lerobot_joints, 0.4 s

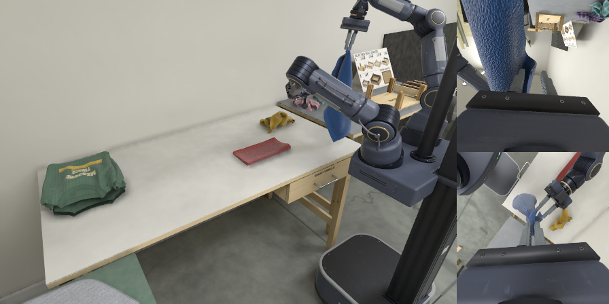R joints -4 29 53 63 -32 105 -88, 434 -47 1327, 4 16 -99, 70 70 14, 6. L joints 26 50 38 95 47 56 57, 489 -15 1135, -6 -99 -9, 100 -6 1, 34. Torso joints 593. Base. Camera -446 1163 1589, 74 -45 -50, -54 -84 -3
{"right_j1.pos": -4.1, "right_j2.pos": 29.3, "right_j3.pos": 53.4, "right_j4.pos": 62.6, "right_j5.pos": -32.2, "right_j6.pos": 104.9, "right_j7.pos": -87.5, "right_grip.pos": 5, "left_j1.pos": 25.7, "left_j2.pos": 49.8, "left_j3.pos": 37.7, "left_j4.pos": 94.8, "left_j5.pos": 46.7, "left_j6.pos": 56.0, "left_j7.pos": 56.7, "left_grip.pos": 31, "t1.pos": 592.5, "forward.pos": 0.0, "left.pos": 0.0, "turn_left.pos": 0.0}

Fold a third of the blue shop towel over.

{"right_j1.pos": -4.1, "right_j2.pos": 29.3, "right_j3.pos": 53.5, "right_j4.pos": 62.5, "right_j5.pos": -32.2, "right_j6.pos": 104.9, "right_j7.pos": -87.7, "right_grip.pos": 5, "left_j1.pos": 25.3, "left_j2.pos": 50.1, "left_j3.pos": 37.8, "left_j4.pos": 94.9, "left_j5.pos": 46.9, "left_j6.pos": 55.5, "left_j7.pos": 56.6, "left_grip.pos": 31, "t1.pos": 592.5, "forward.pos": 0.0, "left.pos": 0.2, "turn_left.pos": 0.0}
